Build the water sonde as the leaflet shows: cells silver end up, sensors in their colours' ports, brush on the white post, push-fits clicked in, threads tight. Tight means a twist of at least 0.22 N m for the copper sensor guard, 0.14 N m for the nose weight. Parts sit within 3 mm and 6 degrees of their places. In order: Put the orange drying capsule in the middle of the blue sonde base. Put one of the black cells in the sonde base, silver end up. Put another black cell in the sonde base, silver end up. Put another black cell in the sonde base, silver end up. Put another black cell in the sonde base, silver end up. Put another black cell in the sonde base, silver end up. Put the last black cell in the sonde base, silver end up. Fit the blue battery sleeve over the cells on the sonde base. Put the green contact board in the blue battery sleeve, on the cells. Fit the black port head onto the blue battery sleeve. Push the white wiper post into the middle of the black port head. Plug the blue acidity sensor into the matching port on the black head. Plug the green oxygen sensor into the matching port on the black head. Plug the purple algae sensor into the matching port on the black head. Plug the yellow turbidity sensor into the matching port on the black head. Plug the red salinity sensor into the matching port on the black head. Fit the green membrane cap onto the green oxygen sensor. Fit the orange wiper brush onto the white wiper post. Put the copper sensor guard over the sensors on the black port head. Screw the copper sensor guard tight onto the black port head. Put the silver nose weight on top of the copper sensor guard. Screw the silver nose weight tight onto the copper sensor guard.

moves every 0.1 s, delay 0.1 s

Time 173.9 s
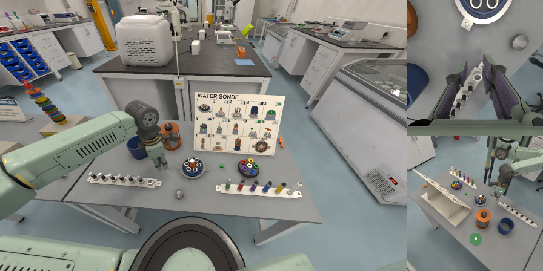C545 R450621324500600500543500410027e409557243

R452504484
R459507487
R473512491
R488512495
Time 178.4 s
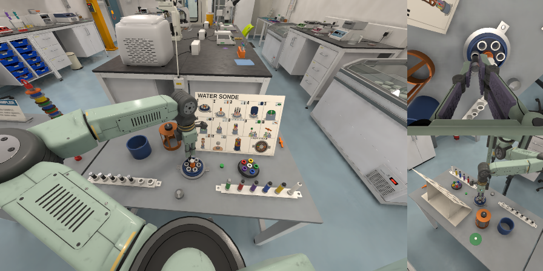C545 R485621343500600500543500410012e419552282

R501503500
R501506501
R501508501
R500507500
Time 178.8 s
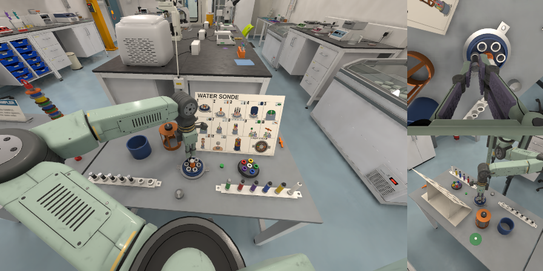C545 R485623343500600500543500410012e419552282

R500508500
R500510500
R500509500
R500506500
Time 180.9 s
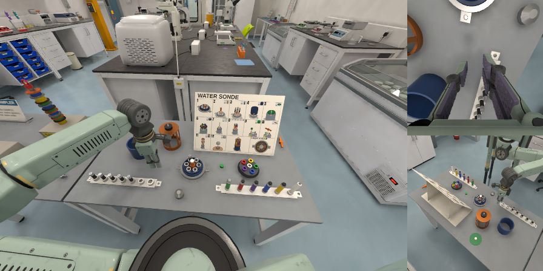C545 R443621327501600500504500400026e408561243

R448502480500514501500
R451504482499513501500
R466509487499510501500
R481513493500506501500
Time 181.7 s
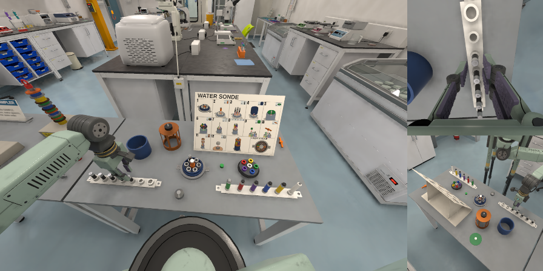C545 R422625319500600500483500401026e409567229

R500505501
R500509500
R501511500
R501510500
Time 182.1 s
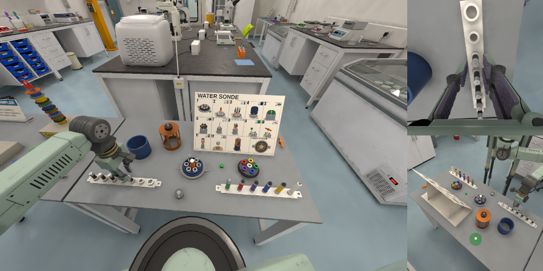C545 R422628319499600500483500401026e408568229

R500508500
R499505500
hold
hold
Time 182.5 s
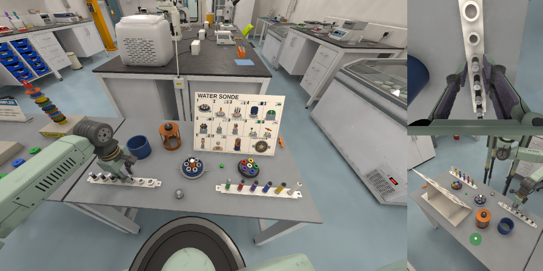C545 R422631319499600500484500401026e408569229

R500500500500500500474
hold
hold
hold
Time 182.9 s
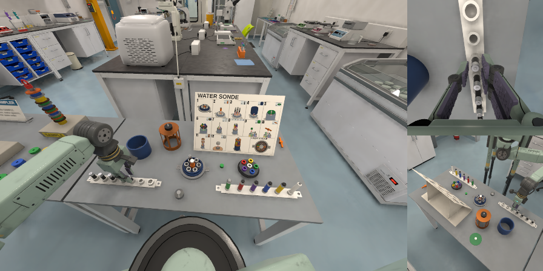C545 R422631319499600500484500401015e408569229

hold
hold
hold
hold
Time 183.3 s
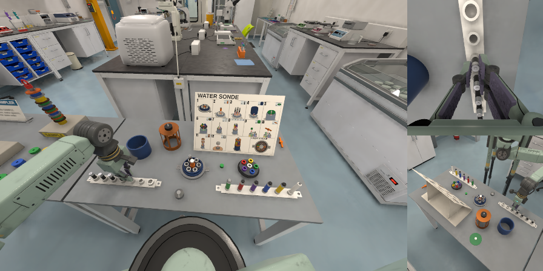C545 R422631319499600500484500401012e408569229

R500498500
R500490500
R501481500
R506474502499501500500
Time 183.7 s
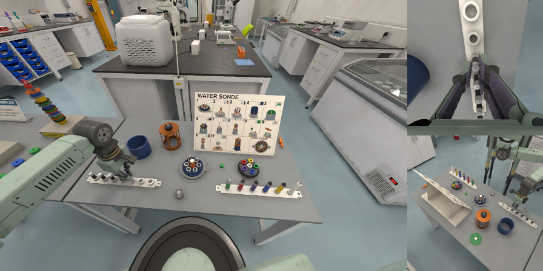C545 R422627319499600501483500401012e408567229

R515473504499503499500
R530481510500507500500
R543492513500509500500
R550498516500511500500
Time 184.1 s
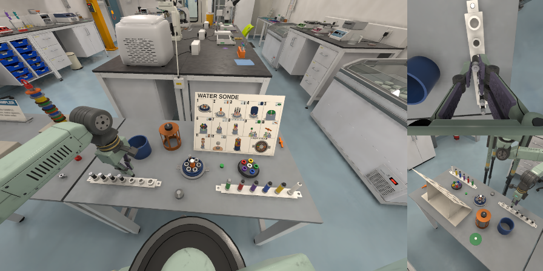C545 R434619322499600500475500403012e408562236

R552498516500511499500
R552498516500511499500
R554498516500511499500
R553499517500511500500
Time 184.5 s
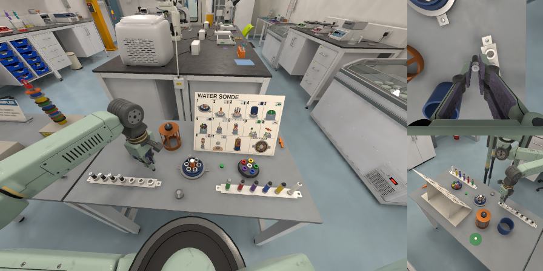C545 R453618328499600500462500407012e409560252

R552498517500511500500
R552499516500511499500
R547500514500510499500
R534506510501508499500
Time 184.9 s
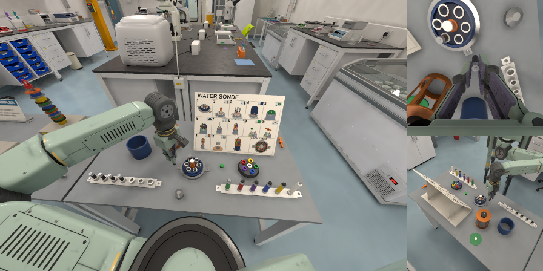C545 R476618335499600499447499415012e413558271

R519510507
R507509503500502499500
R502504501
hold
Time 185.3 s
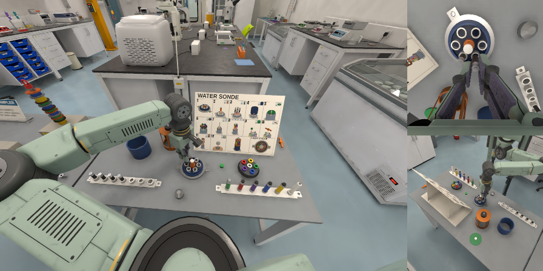C545 R481621337500600500443500418011e414559276

hold
hold
hold
R500503499501500501500
R499506499
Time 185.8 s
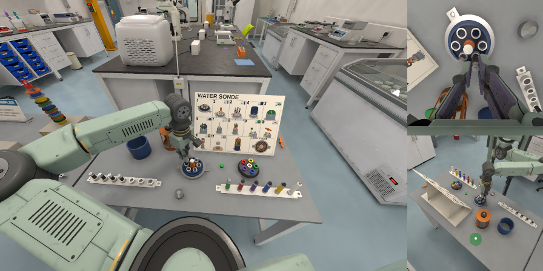C545 R481621337500600500443500418011e414559276

R499507499501500501500
R500506500
R500508500
R500510500
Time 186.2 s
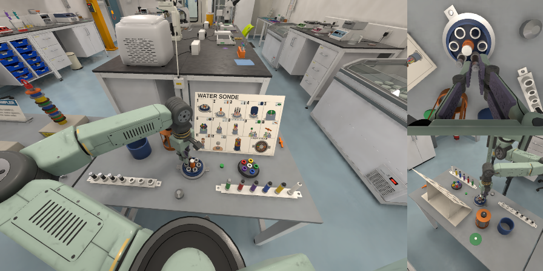C545 R481624337499600501443500418011e414560276

R500509500
R500506500
R500503500
hold
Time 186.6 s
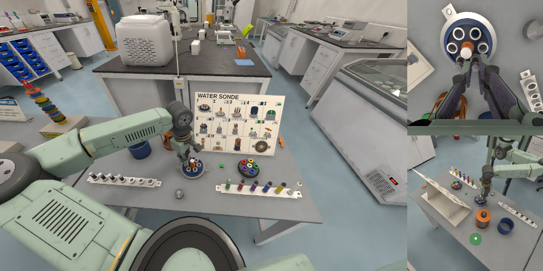C545 R481627337499600501443500418011e414561277

hold
R500500500500500500510
R499499499500500500505
R499491499
R498482499500499500500
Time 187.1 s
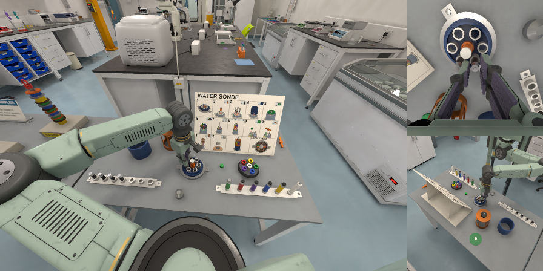C545 R481625336499600501443500418017e414561276

R491478498500496500500
R482481496500493500500
R468490492500489500500
R457498489500485500509
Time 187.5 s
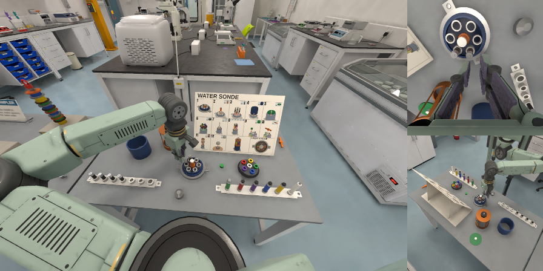C545 R474619335499600501451500413017e412558269

R450502487500482499500
R448503487500481500500
R448503487499481500500
R450503488499482500500
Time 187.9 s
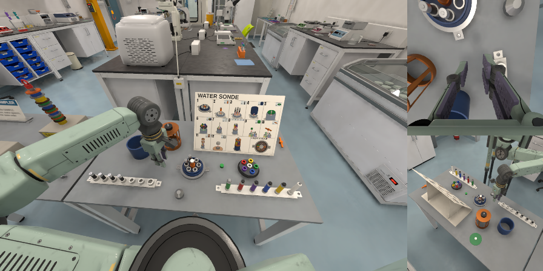C545 R453620330499600501475501403026e409560250

R449503487500481500500
R449503487500481500500
R448502487500481500500
R450503488500482500500
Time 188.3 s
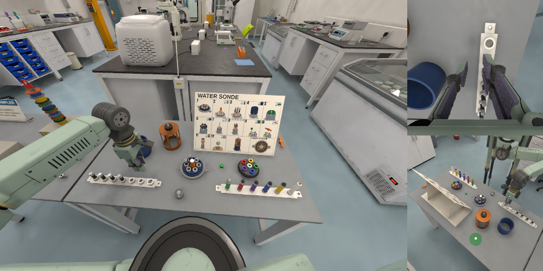C545 R431621324500600501503501400026e408561236

R452504488500483501500
R454505489499483501500
R467508492499488501500
R481512495500493500500
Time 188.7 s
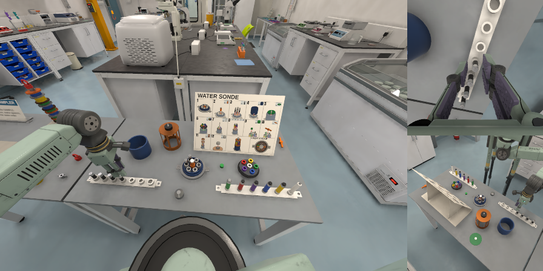C545 R413624320500600500525500403026e409563230

R493509498
hold
hold
hold
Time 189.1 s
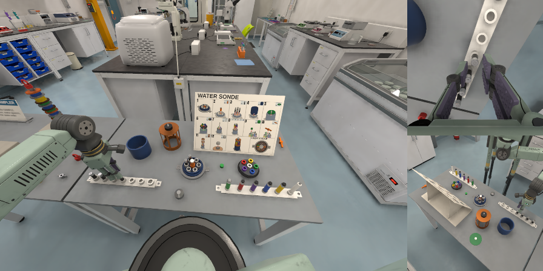C545 R412625319500600500527500404026e409564229

R501505501
R501510501
R501513501
R500511500
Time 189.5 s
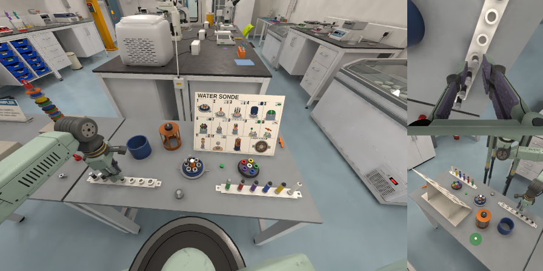C545 R412628320500600500527500404026e409565229

R500508500
R500504500
R500502500
hold
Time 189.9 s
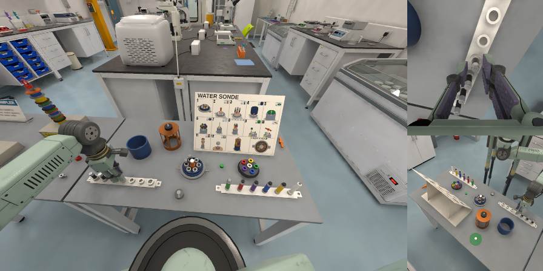C545 R412631320500600500527500404026e409567229

R500500500500500500474
hold
hold
hold
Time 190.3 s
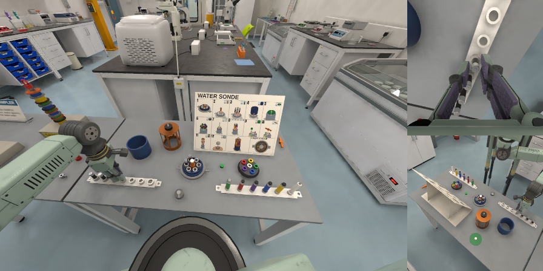C545 R412631320500600500527500404013e409567229

hold
hold
hold
hold
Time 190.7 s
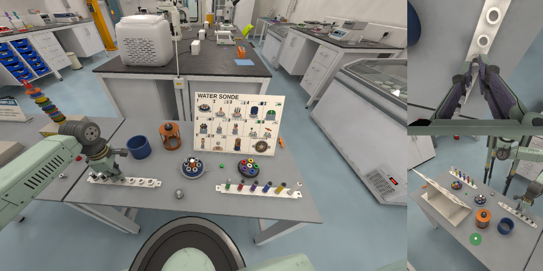C545 R412631320500600500527500404012e409567229

R500495500
R500485500
R503476500
R509472501
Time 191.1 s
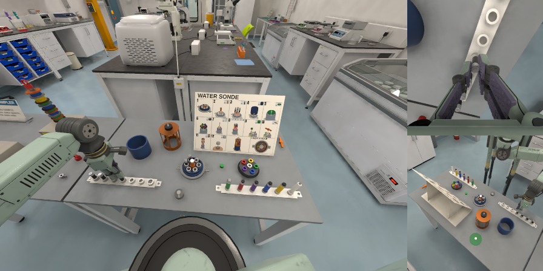C545 R412626320500600500527500404012e409564229

R521476503499498500500
R537486506499497500500
R549495507500497500500
R554498508500497500500
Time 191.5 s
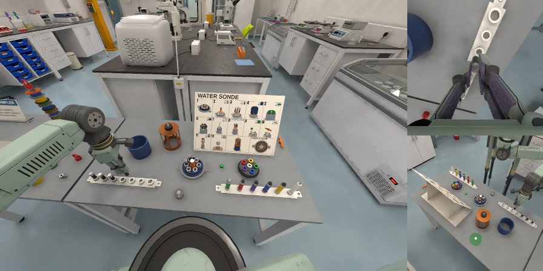C545 R429619322499600500530500405012e409559233

R555499508500496499500
R555499509500496499500
R556499509500496499500
R555499508500496500500
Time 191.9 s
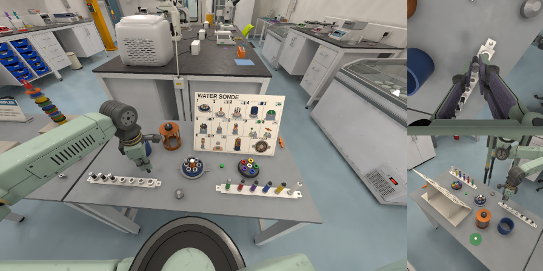C545 R451618325499600500536500407012e410555244

R555499508500496499500
R555499508500496499500
R553499508500497499500
R552499508501497499500
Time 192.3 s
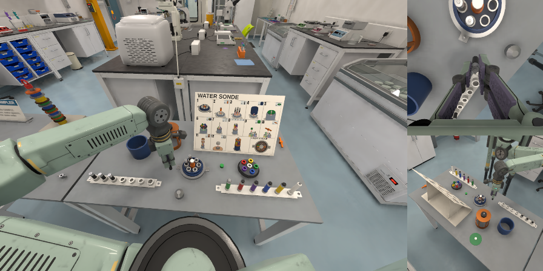C545 R471618328499600499540500408012e413550261

R542503507501497499500
R527509504
R513511502
R505506501
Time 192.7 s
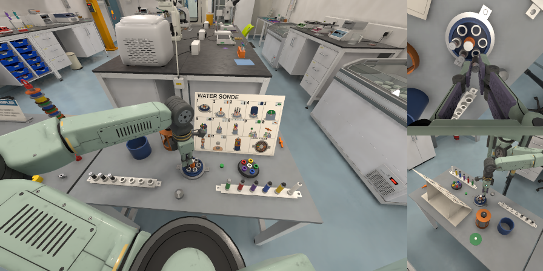C545 R484621330500600500543500410012e416548271

R501501500500500500500
hold
R500500500
R500502501
R501504501500500501500
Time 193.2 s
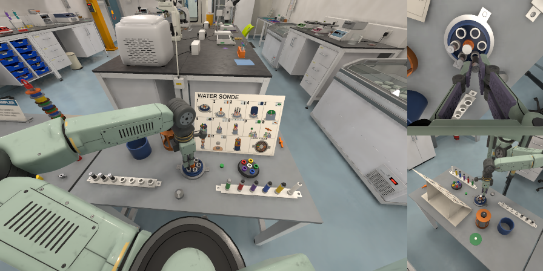C545 R484621330500600500543500410012e416548272

R501506501
R500506500501500501500
R500508500
R500510499
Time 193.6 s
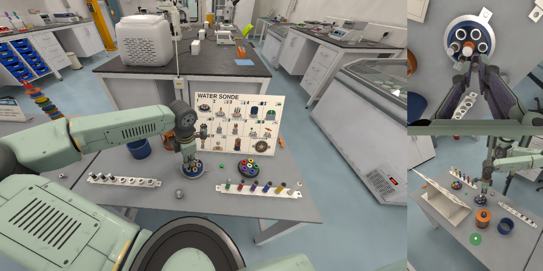C545 R484623330499600501543501410012e416549273

R500510500
R500507500
R500504500
hold
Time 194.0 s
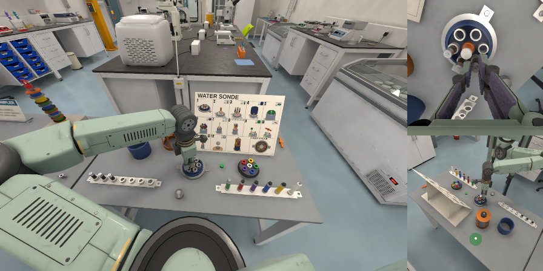C545 R485627330499600501543501410012e416550274

hold
hold
R500500499500500500510
R500498499500500500504
R500491499
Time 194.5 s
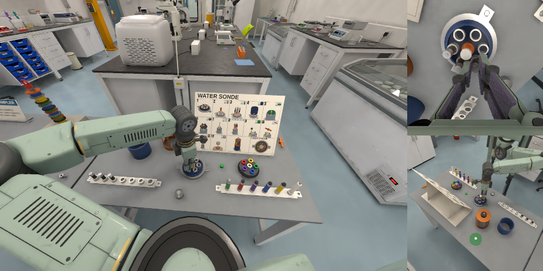C545 R485627330499600501543501410015e416550274

R498482500
R491479499
R481482498
R466490496
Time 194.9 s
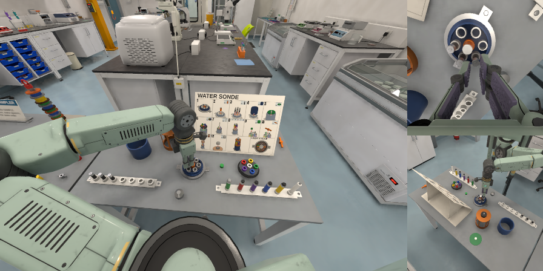C545 R481620330499600501543502410016e415548268

R455498495499500500510
R447502494
R447503493
R447502493500500500500
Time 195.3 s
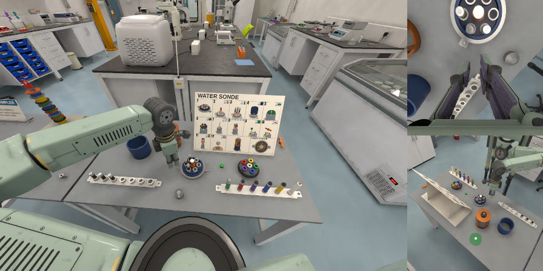C545 R461619327499600500543501410026e411552252

R446502493
R447502494
R446503494
R446503493
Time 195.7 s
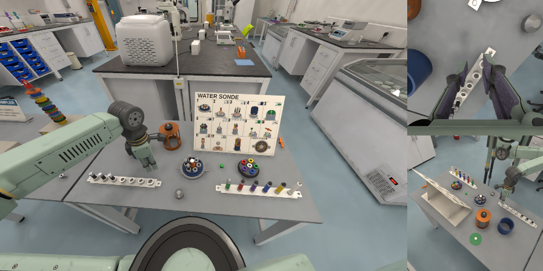C545 R441620325500600501543501410026e410556239

R447502493
R447502494500499500500
R447502494
R449503494
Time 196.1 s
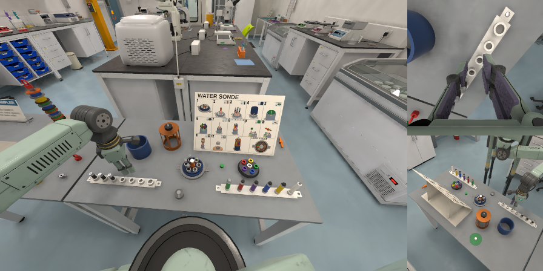C545 R416621322500600500543500410026e409559232

R454504494
R466509496
R481512498
R492509500
